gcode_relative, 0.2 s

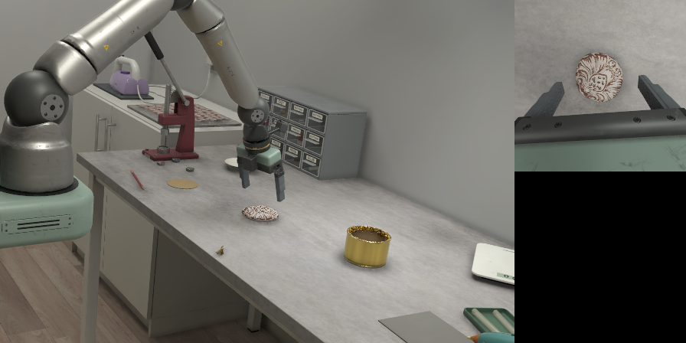R 648 78 76, 31 7 -95, 24 -97 0, 110. Base. Camera -359 -1288 610, 56 78 -28, 83 -55 12

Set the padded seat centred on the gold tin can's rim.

G91 G1 X-0.7 Y1.2 Z-0.7 A-0.5 B0.3 C0.4 S109.9
